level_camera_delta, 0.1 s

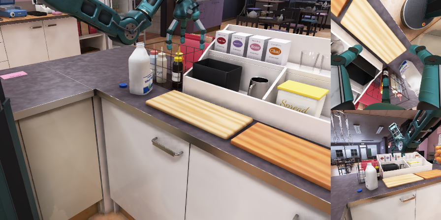R 78 236 1054, 0 100 0, -89 0 45, 121, tips 0 -69 153, 59 34 153, -59 34 153. Camera 1430, 1 44 90, 100 -2 0

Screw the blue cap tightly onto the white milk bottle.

R469484555500486501501t500499500i500500500m500500500
